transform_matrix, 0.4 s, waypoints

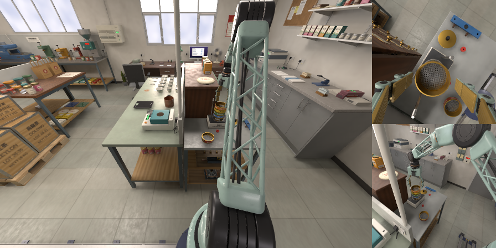R 594 -732 251, 0 0 -100, -97 26 0, 124. Base. Camera 45 155 805, 59 -50 -63, -65 -76 0
matrix: -0.261 -0.965 -0.001 0.594 -0.965 0.261 -0.001 -0.732 0.001 0.001 -1.000 0.251; gripper: 0.124
base: 0.000 0.000 0.000

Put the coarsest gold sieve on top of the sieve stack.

matrix: -0.261 -0.965 -0.005 0.539 -0.965 0.261 0.001 -0.684 0.000 0.005 -1.000 0.288; gripper: 0.127
